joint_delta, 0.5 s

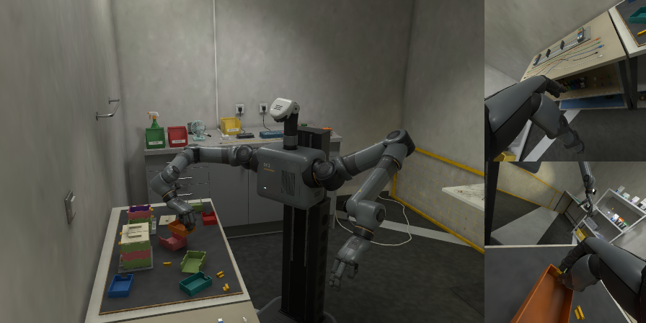R joints 41 83 -38 111 130 -70 -65, 474 -221 950, -5 15 -99, -8 99 15, 2, tips 17 36 124, 24 55 124, 6 54 124, -14 42 57. L joints 50 136 -73 134 102 -23 10, 421 467 975, 0 0 -100, -100 9 0, 96, tips 17 13 122, 29 -106 123, 6 -107 125, -13 -40 67. Torso joints 622. Base. Camera 1412 898 1681, -72 -63 -29, -65 76 -1

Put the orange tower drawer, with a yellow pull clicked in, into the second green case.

R555467482300515205266498t504532485i499482492m500484491r500500500 L502501500500501498499500t500500500r500500500 T499 B500500500
